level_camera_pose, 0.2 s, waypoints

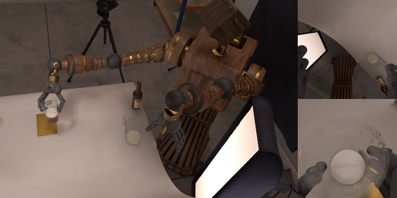R -365 1270 984, -1 71 -71, -100 3 5, 69, tips 0 -45 145, 23 41 147, 0 42 146, -23 37 147. L 193 991 668, 0 100 0, -87 0 49, 126, tips 0 76 145, 23 -74 147, 0 -74 147, -23 -74 147. Camera 1468, 10 75 66, 99 -13 0
R409817496499571429400503505069t500500500i500500500m500500500r500500500 L548748417500600500413500549126t500500500i500500500m500500500r500500500

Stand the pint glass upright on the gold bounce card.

R401827501497571429400502506055t500526495i500484498m500485498r500484497
